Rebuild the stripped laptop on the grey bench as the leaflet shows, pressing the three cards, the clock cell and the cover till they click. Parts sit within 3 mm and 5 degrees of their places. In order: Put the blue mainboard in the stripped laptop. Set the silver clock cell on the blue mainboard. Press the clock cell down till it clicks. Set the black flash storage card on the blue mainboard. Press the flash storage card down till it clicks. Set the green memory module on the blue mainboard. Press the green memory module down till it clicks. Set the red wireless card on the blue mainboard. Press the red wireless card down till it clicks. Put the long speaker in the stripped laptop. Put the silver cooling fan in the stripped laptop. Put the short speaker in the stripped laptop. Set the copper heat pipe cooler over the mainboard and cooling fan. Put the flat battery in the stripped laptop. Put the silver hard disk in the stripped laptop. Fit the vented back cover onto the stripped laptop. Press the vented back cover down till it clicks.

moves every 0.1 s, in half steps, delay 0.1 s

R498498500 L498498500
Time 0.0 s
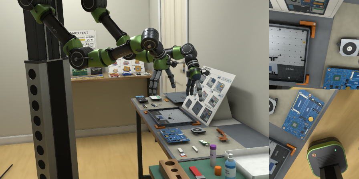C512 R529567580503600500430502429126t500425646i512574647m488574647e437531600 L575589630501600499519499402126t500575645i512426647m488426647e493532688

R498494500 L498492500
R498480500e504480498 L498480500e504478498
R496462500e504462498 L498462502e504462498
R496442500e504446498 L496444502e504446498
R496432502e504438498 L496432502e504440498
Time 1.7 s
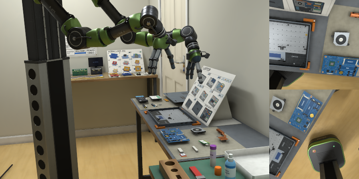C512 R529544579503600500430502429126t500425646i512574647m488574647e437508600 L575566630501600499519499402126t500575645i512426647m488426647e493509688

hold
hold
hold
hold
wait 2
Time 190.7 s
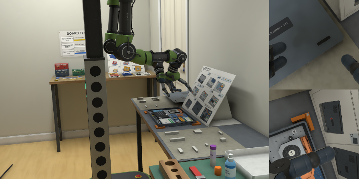C512 R563600700529595512595472490044t500517628i512578645m488578645e485530656 L558609747548586484454509412080t500549646i512452647m488452647e459529768

R496512568507548518500 L524500547494478519500
R494512568509548518500 L524500547494478519500
R494512568509548518500 L523500549496478520500
R492512566509548516500 L524500547496478520500
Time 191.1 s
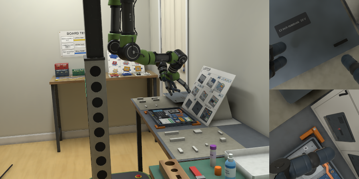C512 R562603710523597508591481464044t500517628i512578645m488578645e490531658 L562610754540591486464502407080t500549646i512452647m488452647e465530768

R492512568509548516500 L526500547496478520500
R492512566509548516500 L526500547494478519500
R494512568509548518500 L526500547494480519500
R494512566509548518500 L523502549494478519500
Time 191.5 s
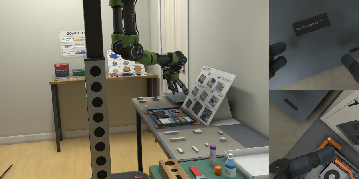C512 R561605721517598507580491441044t500517628i512578645m488578645e494531660 L566610762531594488476496403080t500549646i512452647m488452647e472531768

R494512568507548518500 L524502547496478520500
R494510566507548516500 L526502547496478520500
R492512566507548516500 L526502547496478520500
R494510566509548516500 L524502547494478519500
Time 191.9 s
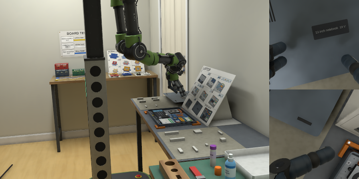C512 R561607731509599507562500422044t500517628i512578645m488578645e499531663 L570611769523597489488492401080t500549646i512452647m488452647e480531770

R494512564509548516500 L524500547494478519500
R497512562509548516500 L526500547494478519500
R501510559509548516500 L526502547496480520500
R510510555507548516500 L524502545496480520500
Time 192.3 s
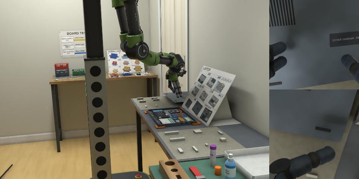C512 R560609742503599510540508409044t500517628i512578645m488578645e502530666 L574611777513598488501488401080t500549646i512452647m488452647e489530773

R533510553508540514500 L521502540497482518500
R560512552506532509500 L518500536497484516500
R590512541 L513500527498488512500
R611510529502510502500 L510500522498490510500
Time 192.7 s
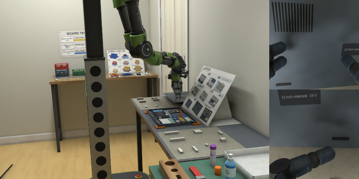C512 R566611750498599513519513403044t500517628i512578645m488578645e507529671 L578612783505599487512486402080t500549646i512452647m488452647e497528778

R609506518 L506500513
R590502508
R556500504
hold
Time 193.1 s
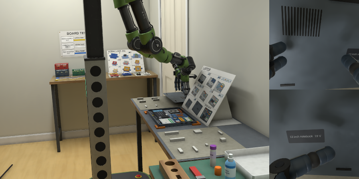C512 R582612754497599514516514402044t500517628i512578645m488578645e521524681 L579612786502599486516486402080t500549646i512452647m488452647e501527780

L496498497
R500496498
hold
hold
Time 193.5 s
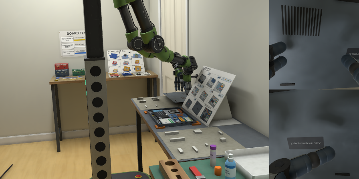C512 R584612754498599514516514402044t500517628i512578645m488578645e525523682 L579612786502599486516486402080t500549646i512452647m488452647e501527780

hold
hold
L498498498
L499498496
hold
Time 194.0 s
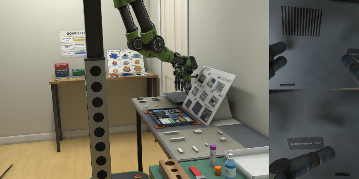C512 R584612754498599514516514402044t500517628i512578645m488578645e525523682 L579612786502599486516486402080t500549646i512452647m488452647e501527780

hold
hold
hold
Lt500480500i500488500m500488500
Lt500480502i500489500m500490500
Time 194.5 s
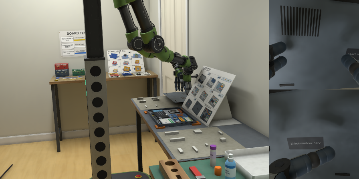C512 R584612754498599514516514402044t500517628i512578645m488578645e525523682 L579612785502599486516486402079t500548646i512452647m488452647e501527779

Lt500473497i500490500m500491500
Lt500470491i500492500m500493500
Lt500471489i500493500m500493500
Lt500476491i500493500m500494501
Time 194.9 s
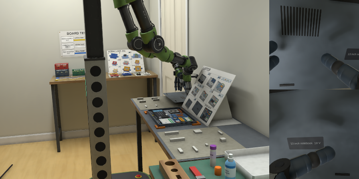C512 R584612754498599514516514402044t500517628i512578645m488578645e525523682 L579612785502599486516486402057t500513641i512438647m488440647e501527779

Lt500480492i500493500m500494500
Lt500482491i500493499m500493499
Lt500487493i500492499m500492499
Li500492498m500493499
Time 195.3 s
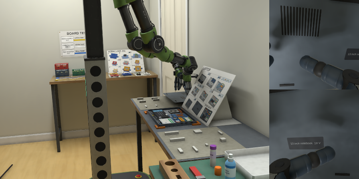C512 R584612754498599514516514402044t500517628i512578645m488578645e525523682 L579612785502599486516486402040t500488631i512429647m488431647e501527779

Li500494498m500493499
Lm500495499
hold
hold
R501508484 L494506511
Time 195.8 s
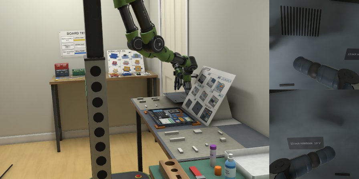C512 R584612754498599514516514402044t500517628i512578645m488578645e525523682 L579612785502599486516486402044t500483628i512422645m488422645e501527779

R503516472 L492516521
R502528466 L491526527
R503534472 L494532523
R501534482 L495532513
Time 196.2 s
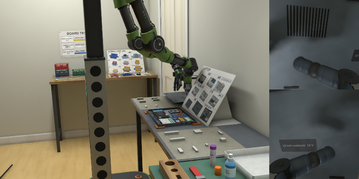C512 R585615750498599514516514402044t500517628i512578645m488578645e525523681 L578615788502599486516486402044t500483628i512422645m488422645e502526781

R499530492 L497530506
R498520498 L498520498
R497510504 L499510494
R496502509 L500502488
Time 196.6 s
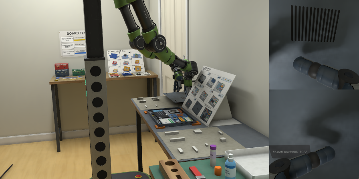C512 R585620749498599514516514402044t500517628i512578645m488578645e527522682 L578619790502599486516486402044t500483628i512422645m488422645e505525783

R494498511 L499500484
R496498509 L501498486
R497498506 Lm500501500
R497498504i500497501m500497502 L499498494i500503502m500503501
